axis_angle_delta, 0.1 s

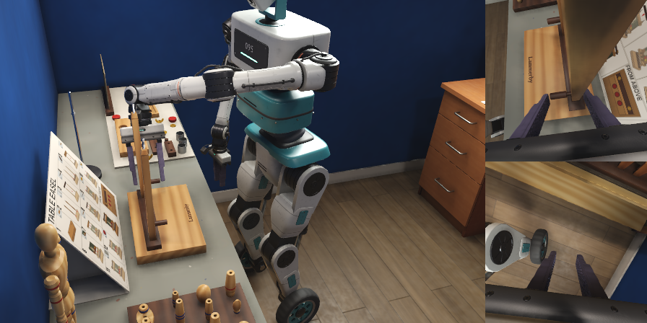R 71 -340 486, 0 0 -100, 0 -100 0, 42. L 538 70 901, 11 47 -87, 97 -25 -1, 71. Base. Camera 913 1221 1728, -44 -72 -54, -86 51 3

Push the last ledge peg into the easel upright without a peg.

right position: 0.0 0.0 0.0
left position: 0.2 0.3 0.0; rotation: 0.10 -0.20 -0.97 0.2; gripper: 3.1
base: 0.0 0.0 0.0
